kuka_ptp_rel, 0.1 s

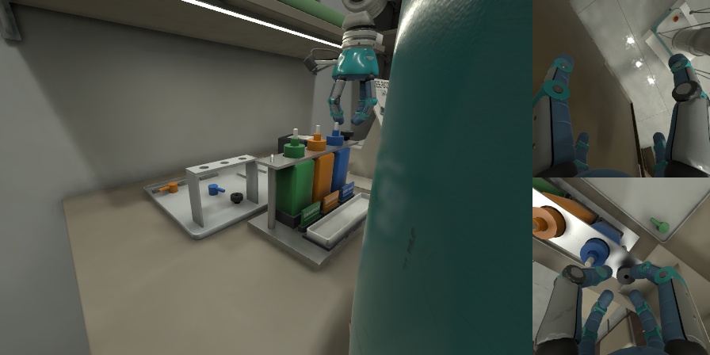R joints 53 138 -71 120 -62 68 -70, 213 -575 179, 1 1 -100, -43 -90 -1, 32, tips 0 -23 123, 23 0 123, 0 23 123, -23 0 123. L joints 84 96 -58 114 -66 103 -48, 358 397 278, 0 0 -100, 0 -100 0, 126, tips 0 73 123, 73 0 123, 0 -73 123, -73 0 123. Torso joints 478. Base. Head -60 20. Camera 123 -80 222, 47 -81 -35, -86 -51 0

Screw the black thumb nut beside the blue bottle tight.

R: PTP_REL {A1 1.30, A2 -0.16, A3 -0.81, A4 0.00, A5 -0.63, A6 0.65, A7 -11.21}
R: GRIP(32.7)
